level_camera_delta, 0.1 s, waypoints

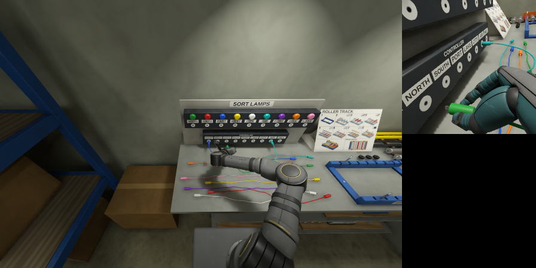R 175 640 587, -5 58 81, 100 0 6, 4, tips 14 27 104, 14 49 106, 5 38 53. Base. Head 0 42. Camera 741, 0 66 75, 100 0 0

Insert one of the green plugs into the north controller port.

R504512530500507500496t501510497i501491497m500499501 B500501500 E502500
